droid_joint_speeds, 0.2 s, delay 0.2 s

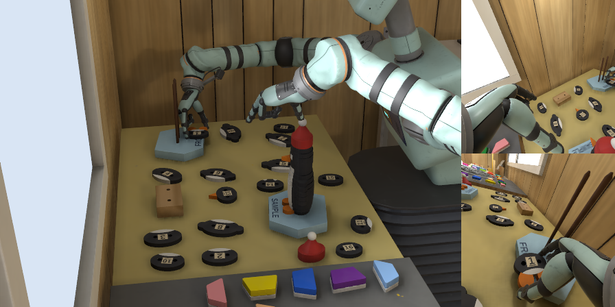R joints 69 67 -41 79 134 -79 3, 612 -243 38, -29 29 -91, 71 71 0, 44, tips 13 1 105, 12 79 106, 5 37 56. L joints 132 116 -82 124 135 -72 71, 465 269 291, 0 -50 -87, -100 0 0, 61, tips 13 11 103, 13 -89 104, 5 -36 63. Torso joints 102. Base. Camera 625 1424 805, -6 -89 -45, -100 8 -2

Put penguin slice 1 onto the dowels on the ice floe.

[0.04, 0.27, 0.06, 0.25, 0.07, 0.01, 0.30, 0.64, 0.000, 0.000, 0.000, 0.000, 0.000, 0.000, 0.000, 0.000, -0.008, 0.00, 0.00, 0.00, 0.01, 0.00, 0.00, 0.00, 0.24, 0.000, 0.000, 0.000, 0.000, 0.000, 0.000, 0.000, 0.000, 0.000, 0.000, 0.000, 0.000, 0.00]
